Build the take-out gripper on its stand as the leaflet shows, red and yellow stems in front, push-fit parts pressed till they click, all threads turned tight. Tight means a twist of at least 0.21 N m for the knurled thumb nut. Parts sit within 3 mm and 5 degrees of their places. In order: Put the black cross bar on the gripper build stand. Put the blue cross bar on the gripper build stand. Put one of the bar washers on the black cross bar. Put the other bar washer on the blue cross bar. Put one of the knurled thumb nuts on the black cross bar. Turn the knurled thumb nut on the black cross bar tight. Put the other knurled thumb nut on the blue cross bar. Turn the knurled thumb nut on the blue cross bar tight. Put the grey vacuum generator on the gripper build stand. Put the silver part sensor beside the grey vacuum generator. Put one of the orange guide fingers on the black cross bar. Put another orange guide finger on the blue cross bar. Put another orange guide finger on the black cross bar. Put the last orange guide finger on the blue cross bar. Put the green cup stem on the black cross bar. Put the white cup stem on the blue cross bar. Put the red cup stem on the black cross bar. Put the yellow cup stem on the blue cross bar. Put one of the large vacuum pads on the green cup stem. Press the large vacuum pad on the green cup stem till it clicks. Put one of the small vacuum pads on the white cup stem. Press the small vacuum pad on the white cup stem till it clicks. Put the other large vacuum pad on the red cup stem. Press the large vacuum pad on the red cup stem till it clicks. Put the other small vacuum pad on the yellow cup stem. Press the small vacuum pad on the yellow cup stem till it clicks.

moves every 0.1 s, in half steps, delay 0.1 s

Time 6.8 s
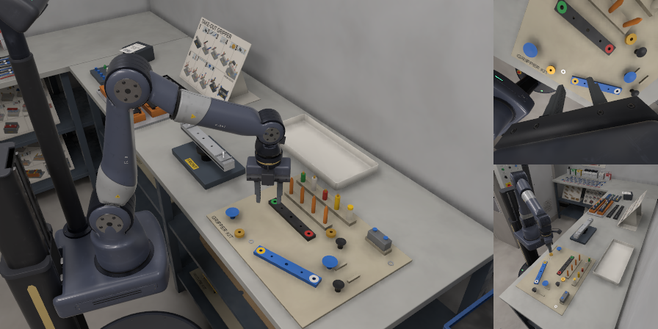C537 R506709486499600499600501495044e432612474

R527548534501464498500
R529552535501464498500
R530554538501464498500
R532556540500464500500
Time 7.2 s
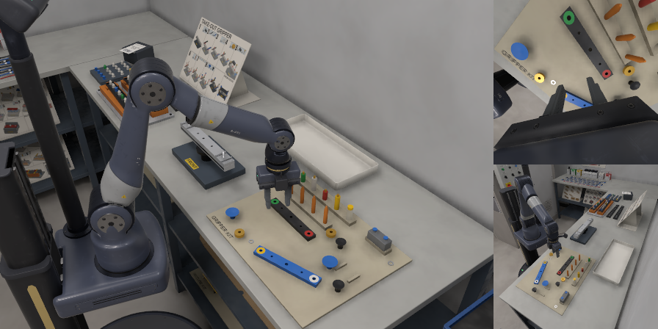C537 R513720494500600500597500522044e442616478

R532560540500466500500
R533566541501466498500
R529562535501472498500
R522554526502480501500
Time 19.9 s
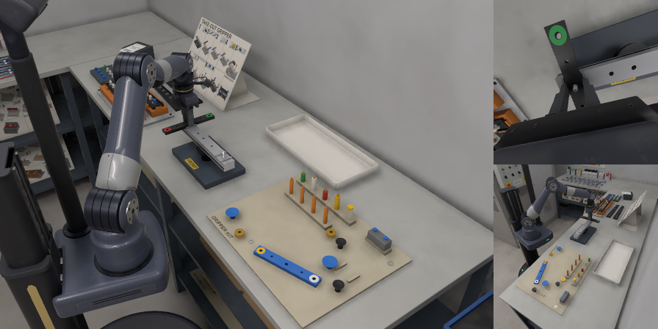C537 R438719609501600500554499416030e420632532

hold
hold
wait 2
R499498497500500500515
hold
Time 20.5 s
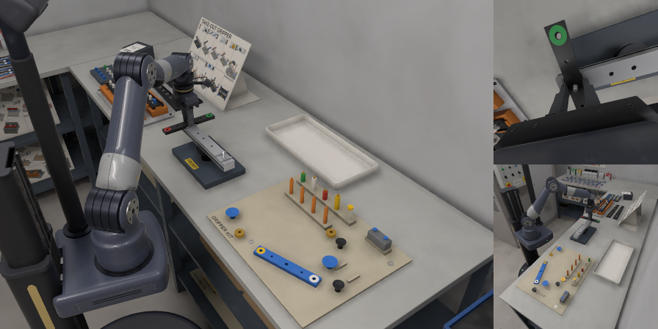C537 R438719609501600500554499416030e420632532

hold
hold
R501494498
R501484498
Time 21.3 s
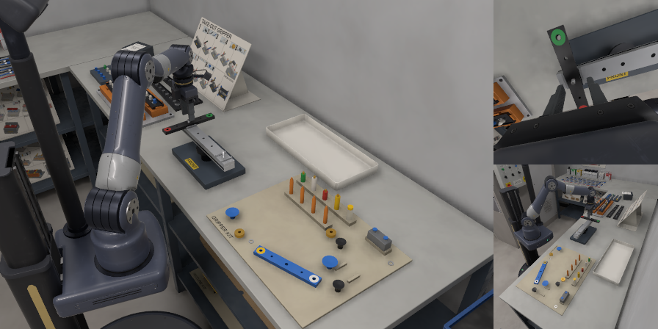C537 R439710607501600500554499416045e419630529

R538448425500514500500
R545470412500516500500
R549490408500518500500
R548506409500518500500
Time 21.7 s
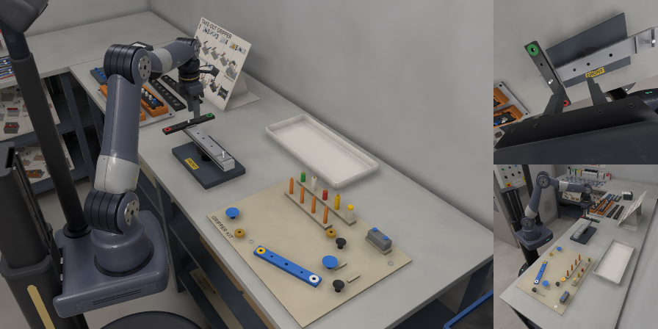C537 R446701593501600500546499411045e420621516

R547512407500520500500
R547514407500522500500
R548514405498522499500
R548514409498522499500
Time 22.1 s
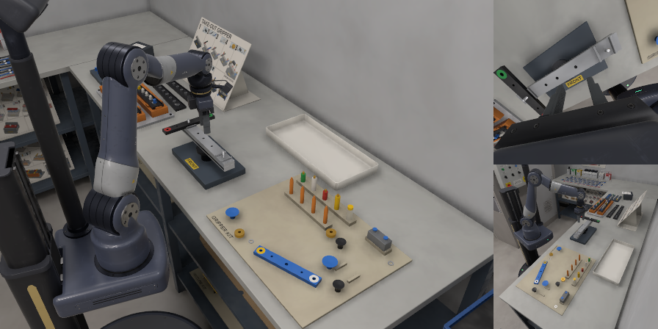C537 R458704570501600500529500404045e421615503

R548514409500522500500
R548514405500524500500
R547514407500524500500
R549516408498524499500
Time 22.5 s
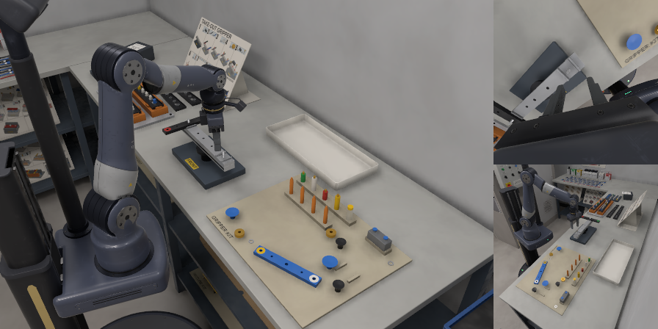C537 R469708550500600500512500401045e422612492

R550516406498524499500
R549516408500524500500
R546514409500524500500
R547516407498524499500
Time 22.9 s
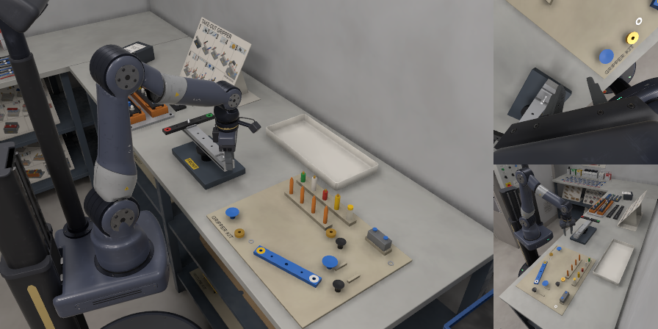C537 R479711530500600500493500400045e423610485

R549516408498524499500
R550516406498526499500
R549516408498524499500
R548516409500522500500
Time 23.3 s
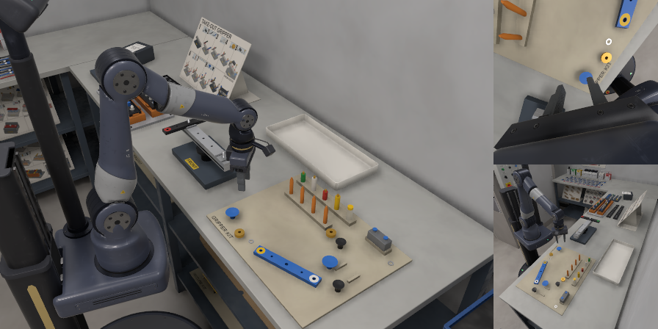C537 R490715510500600500474500403045e426610481

R549516408501522498500
R549516408499522497500
R549516408498520499500
R549518408498520499500
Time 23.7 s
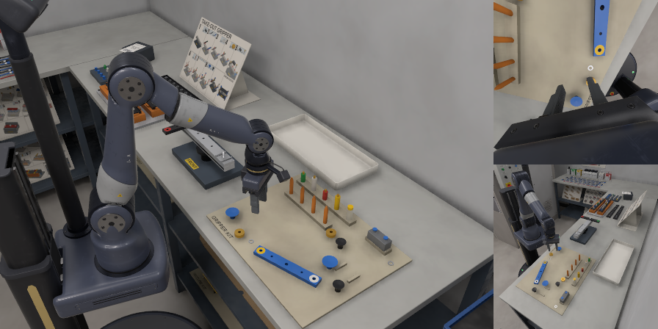C537 R500719490500600501459501409045e432612477

R549522408498520499500
R546530410498518499500
R544540414498516499500
R541550424500514500500
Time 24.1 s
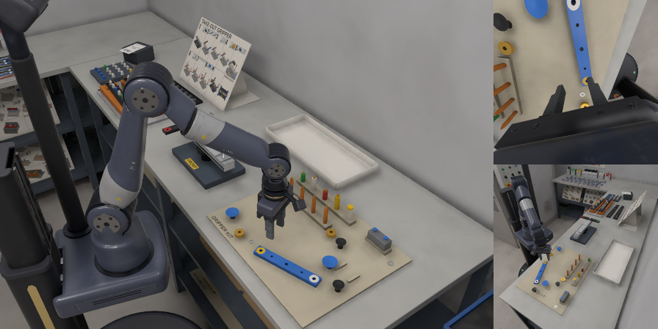C537 R511725470500600500446500416045e442615471

R531558441500512500500
R518558466498506499500
R508546484
R502522494
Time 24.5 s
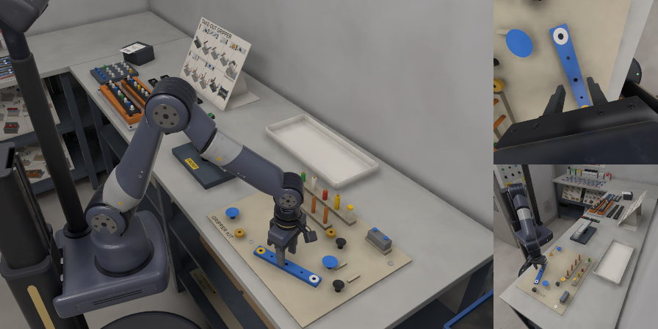C537 R517737459499600500440500420045e454622466

hold
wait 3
R499500502
hold
hold
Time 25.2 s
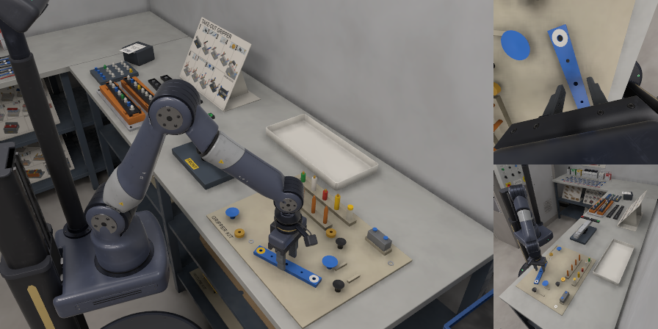C537 R517739459500600500440500420045e456623465

R497514501
R497526503
R497520501
hold
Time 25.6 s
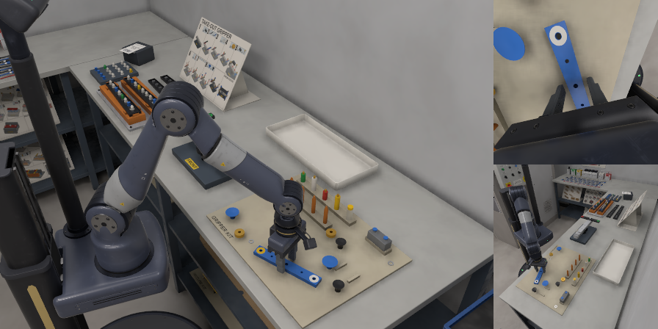C537 R517742460500600500440500420045e457624465

hold
hold
R500498500500500500460
R500500500500500500460
R497500501500500500461
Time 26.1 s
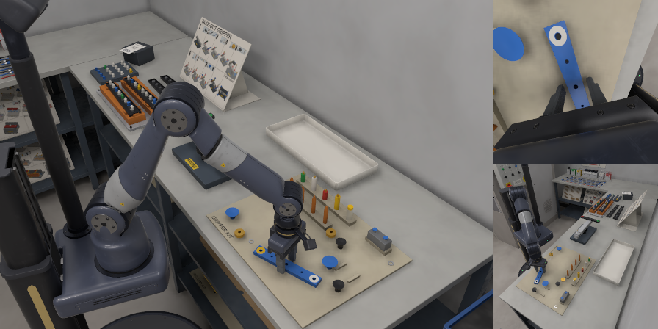C537 R517742459500600500440500420044e458624465

hold
hold
hold
R500488500
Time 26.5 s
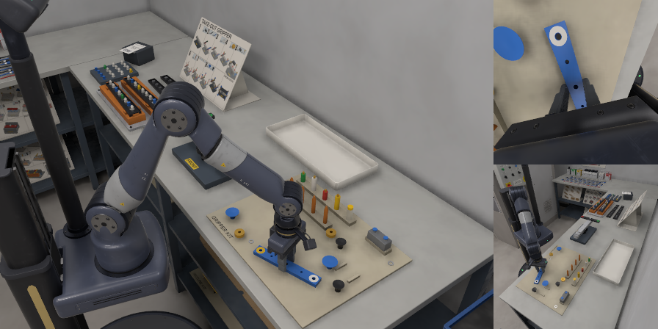C537 R517742460500600500440500420030e458624465

R500470500
R494452510501498498500
R485444528501492498500
R475446553500484500500
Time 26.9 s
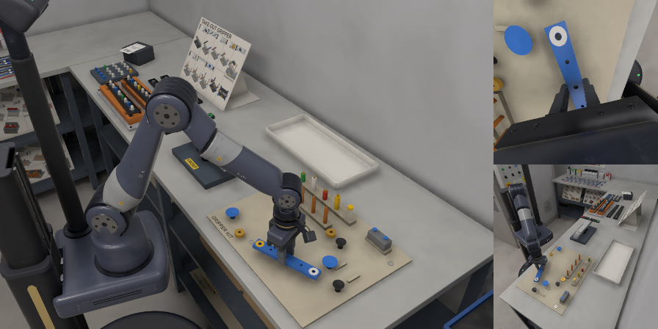C537 R516735461500600500441500419030e454622466

R465450574499478502500
R459458587500472500500
R457464593500468500500
R458470591500466500500
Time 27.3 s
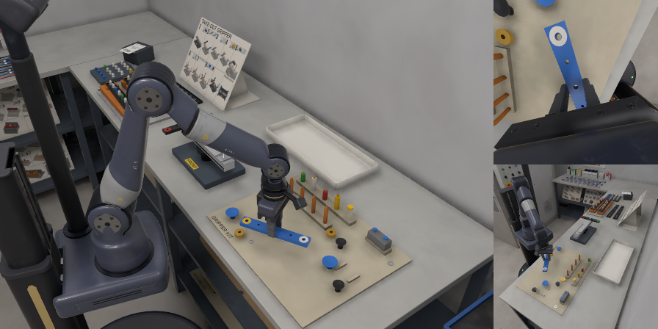C537 R508726478501600499457500410030e443616473

R457472593502464501500
R459472587502464501500
R459474587502464501500
R459474587500464500500
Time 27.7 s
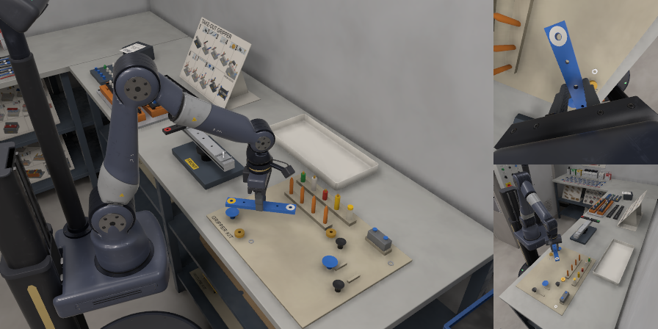C537 R499720498501600499483499401030e434613478

R460474585500464500500
R460476585502464501500
R460476585502464501500
R459474587500464500500
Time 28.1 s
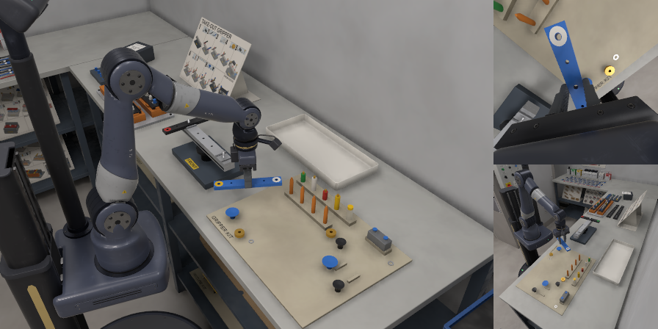C537 R490715517501600499511499401030e428611483

R459474589499464502500
R457474593501464503500
R457476593502466501500
R457480593500470500500
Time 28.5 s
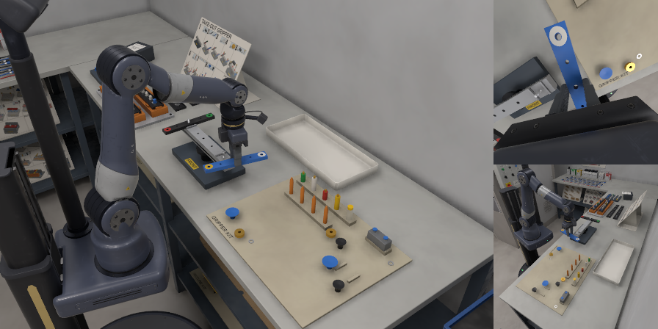C537 R481709537500600499537499407030e426611488

R459490587500474500500
R467502573502480501500
R477516549502488501500
R487518527
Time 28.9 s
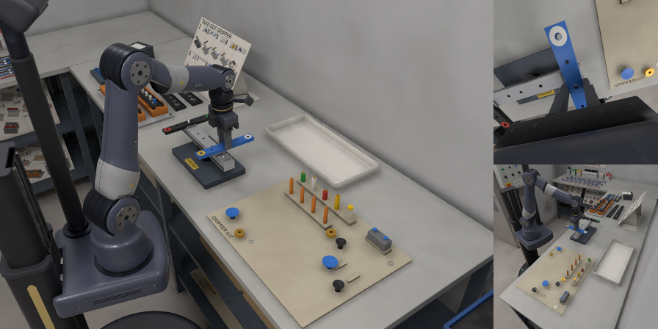C537 R474708553501600499552498415030e425613495

R494510509
hold
hold
R501496498
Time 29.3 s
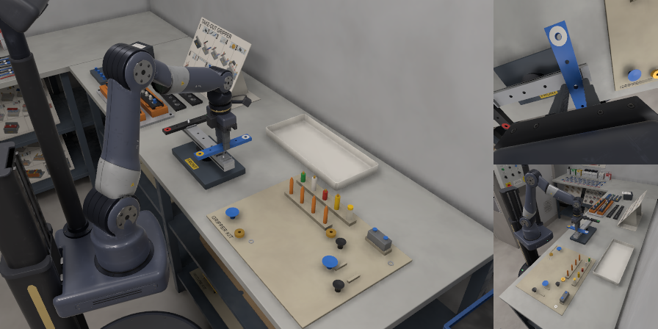C537 R472711557500600499554499416030e426614498

R501500498
R499506497500498500500
R497508497
R497508497
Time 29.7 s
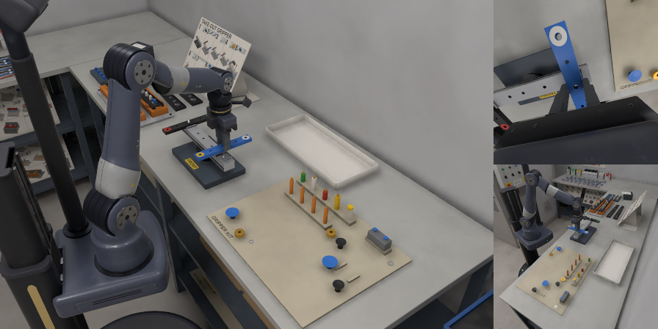C537 R472712557500600499555499416030e426614498

R499508497
R501508498
R501508498
R499510497
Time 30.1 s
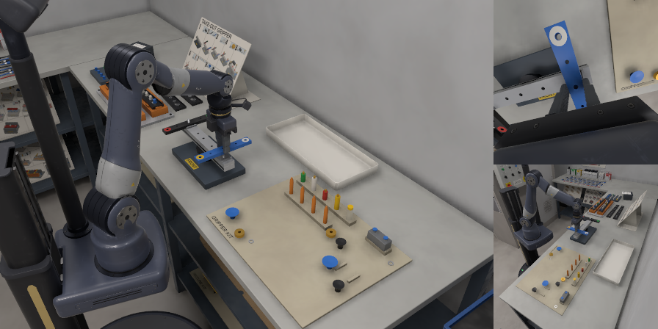C537 R472714556500600499555499416030e427615499

R499510497
R499510497
R501508498
R501508498
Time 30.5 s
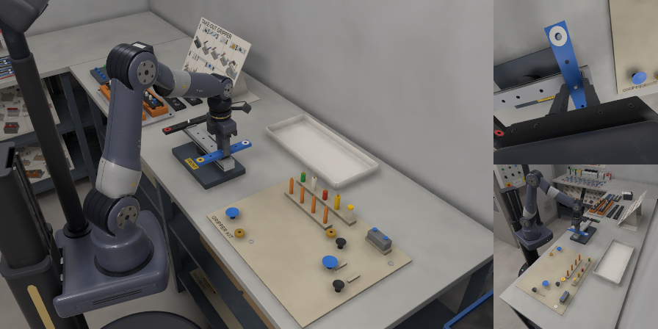C537 R472717556500600499555499416030e428615500

R499508497
R499510497
R501510498
R501508498
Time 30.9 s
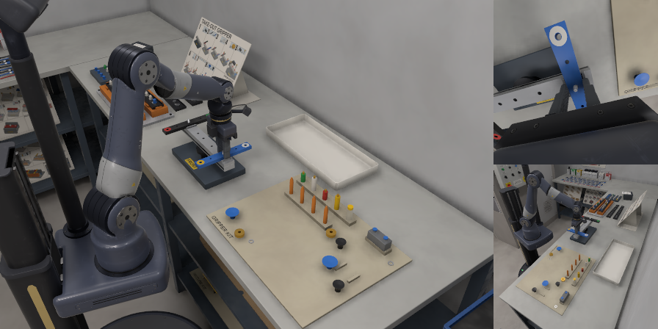C537 R472719557500600499555499416030e428616501

R499508497
R499512497
R501498498
hold
hold
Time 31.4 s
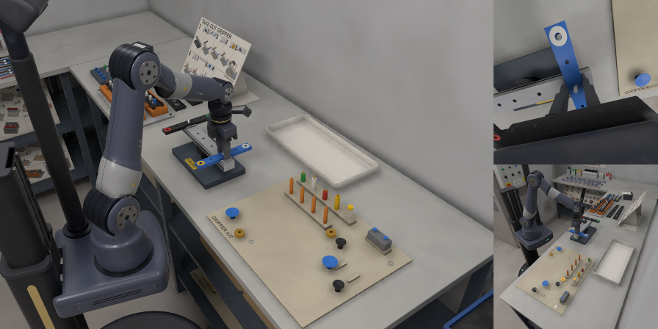C537 R472720557500600499555499416030e429616501

hold
hold
hold
R499500497500500500510
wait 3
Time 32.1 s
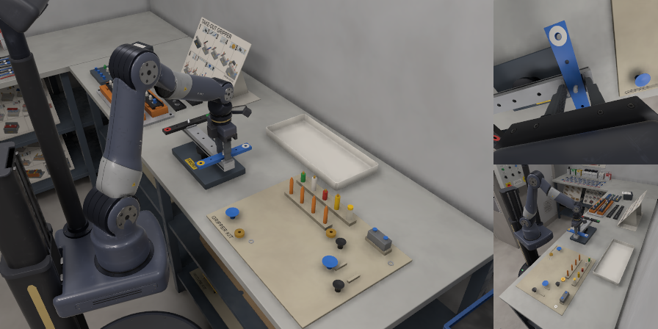C537 R472720556500600499555499416040e429616501

R501494498
R501484498
R504470495
R515448484502502501500
R531436469503504499500
